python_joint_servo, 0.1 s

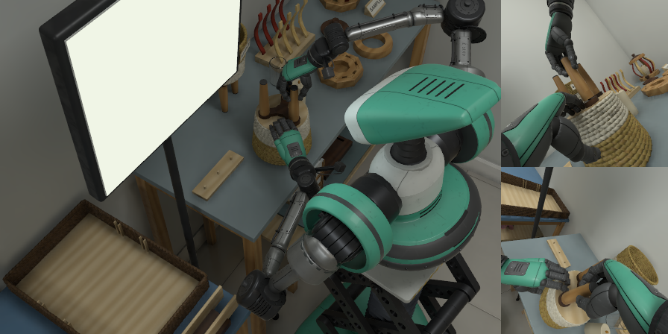R joints 130 58 -117 121 94 -50 24, 456 -119 245, -2 0 -100, 78 63 -1, 15, tips 15 34 123, 21 64 125, 4 64 125, -12 60 121, -28 63 109. L joints 29 32 -67 121 138 44 -102, 442 -78 115, 64 -41 -65, -59 28 -76, 79, tips 15 0 124, 21 -94 125, 4 -94 126, -12 -94 121, -28 -95 107. Torso joints 274. Base. Camera -350 832 1506, 45 -43 -78, -72 -69 -4
right.servo_j([2.275, 1.021, -2.039, 2.107, 1.636, -0.878, 0.419])
right.gripper.move(0.015)
right.move_thumb(0.015, 0.034, 0.123)
right.move_index(0.021, 0.064, 0.125)
right.move_middle(0.004, 0.064, 0.125)
right.move_ring(-0.012, 0.060, 0.121)
right.move_little(-0.028, 0.063, 0.109)
left.servo_j([0.501, 0.559, -1.178, 2.112, 2.412, 0.776, -1.780])
left.gripper.move(0.079)
left.move_thumb(0.015, 0.000, 0.124)
left.move_index(0.021, -0.094, 0.125)
left.move_middle(0.004, -0.094, 0.126)
left.move_ring(-0.012, -0.094, 0.121)
left.move_little(-0.028, -0.095, 0.107)
torso.move(0.274)
base.move(0.000, 0.000, 0.000)

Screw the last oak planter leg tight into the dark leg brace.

right.servo_j([2.308, 0.938, -2.053, 2.173, 1.373, -1.037, 1.039])
right.gripper.move(0.000)
right.move_thumb(0.019, 0.064, 0.109)
right.move_index(0.020, 0.046, 0.119)
right.move_middle(0.005, 0.056, 0.122)
left.servo_j([0.504, 0.559, -1.183, 2.102, 2.430, 0.773, -1.784])
left.gripper.move(0.064)
left.move_thumb(0.015, 0.000, 0.125)
left.move_index(0.022, -0.092, 0.126)
left.move_middle(0.004, -0.081, 0.125)
torso.move(0.275)
